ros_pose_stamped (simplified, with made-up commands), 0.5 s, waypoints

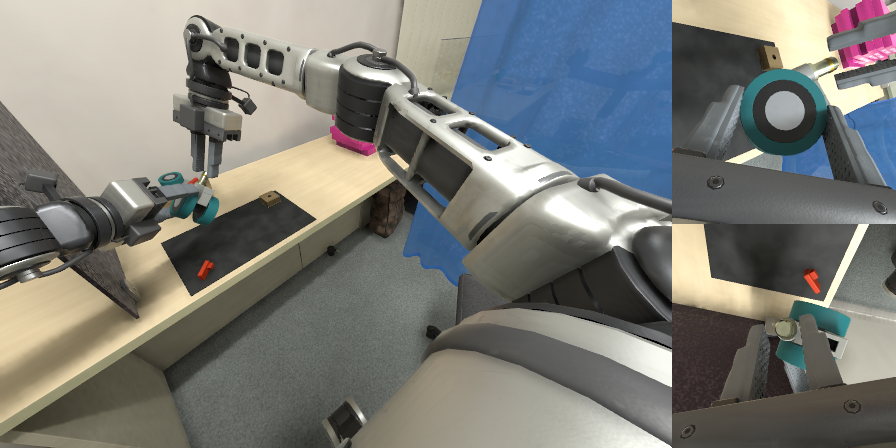R 598 -84 220, -1 39 -92, -84 -50 -20, 25. L 555 -17 192, 61 -68 -41, -35 -69 64, 61. Base. Camera 108 -50 439, 60 -44 -67, -59 -80 0
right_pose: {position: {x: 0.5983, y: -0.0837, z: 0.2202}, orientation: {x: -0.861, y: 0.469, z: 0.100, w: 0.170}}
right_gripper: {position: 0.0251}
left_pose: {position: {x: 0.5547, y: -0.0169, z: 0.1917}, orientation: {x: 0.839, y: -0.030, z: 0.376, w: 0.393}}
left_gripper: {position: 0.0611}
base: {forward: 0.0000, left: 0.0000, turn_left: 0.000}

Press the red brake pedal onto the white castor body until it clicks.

right_pose: {position: {x: 0.6080, y: -0.0762, z: 0.2435}, orientation: {x: -0.814, y: 0.557, z: 0.082, w: 0.144}}
right_gripper: {position: 0.0581}
left_pose: {position: {x: 0.5518, y: -0.0174, z: 0.1906}, orientation: {x: 0.839, y: -0.021, z: 0.375, w: 0.394}}
left_gripper: {position: 0.0512}
